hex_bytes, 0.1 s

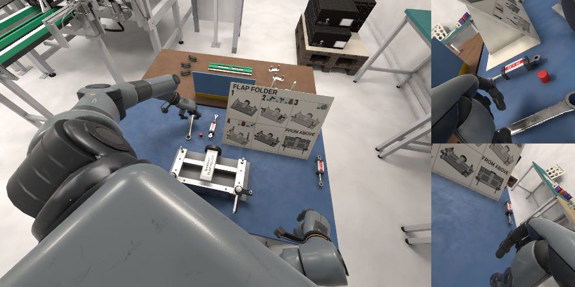R 275 616 68, 1 100 0, 65 0 76, 12, tips 17 27 124, 25 66 125, 6 44 74, -13 40 67. L -133 709 604, 0 100 0, -99 0 -14, 15, tips 17 -24 107, 26 -68 109, 6 -43 75, -13 -40 67. Base. Head 36 58. Camera 745, 0 85 53, 100 0 0

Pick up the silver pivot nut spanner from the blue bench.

800800800800800800E0A8008008008008008008008008008008008007FF801828800800800D69800800800800800800800800800800800800800800800800800
